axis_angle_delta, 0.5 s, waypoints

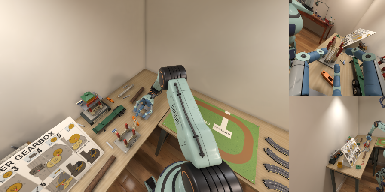R 400 25 123, -53 85 -9, 85 53 -1, 54, tips 0 -36 147, 30 17 147, -30 17 147. Base. Camera 42 174 719, 59 -31 -74, -46 -89 0

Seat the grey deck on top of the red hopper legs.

position: 2.4 -2.6 -0.5; rotation: -0.87 -0.49 -0.05 32.7; gripper: 13.5; thumb: 0.0 -3.9 0.0; index: 3.5 2.0 0.0; middle: -3.5 2.0 0.0
